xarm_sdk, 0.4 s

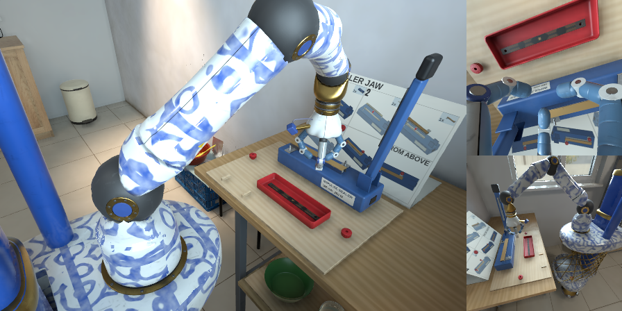R 556 2 887, 0 1 -100, 75 66 1, 38, tips 0 -27 132, 23 13 133, -23 13 133. Base. Camera -44 -425 1355, 50 68 -54, 80 -60 -1
arm.set_servo_cartesian([556.3, 1.8, 887.0, 179.6, -0.1, 131.2])
arm.set_gripper_position(226)
arm.move_thumb(0.0, -27.2, 132.5)
arm.move_index(23.1, 13.2, 132.6)
arm.move_middle(-23.4, 13.4, 132.6)
base.move(0.0, 0.0, 0.0)

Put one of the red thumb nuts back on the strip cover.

arm.set_servo_cartesian([525.3, -81.8, 853.9, 179.8, -0.2, 145.4])
arm.set_gripper_position(227)
arm.move_thumb(0.0, -27.5, 132.7)
arm.move_index(23.3, 13.3, 132.7)
arm.move_middle(-23.6, 13.5, 132.7)
